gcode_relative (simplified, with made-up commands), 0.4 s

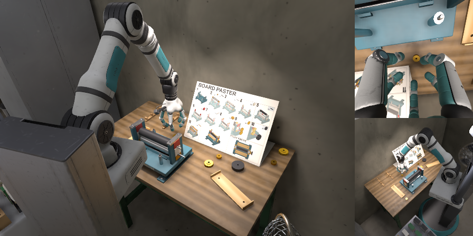R 581 -26 102, -1 0 -100, 98 18 -1, 62, tips 0 -46 147, 34 -11 147, 21 29 147, -21 29 147, -34 -11 147. Base. Camera -377 -472 841, 76 34 -56, 35 -93 -9

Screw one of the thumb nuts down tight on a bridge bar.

G91 G1 X4.2 Y5.6 Z-32.3 A0.0 B0.0 C3.3 S39.6
M100 (thumb) 0.0 13.9 0.1
M100 (index) -3.6 0.3 0.2
M100 (middle) -2.0 -2.9 0.2
M100 (ring) 2.1 -3.0 0.2
M100 (little) 3.6 0.4 0.2
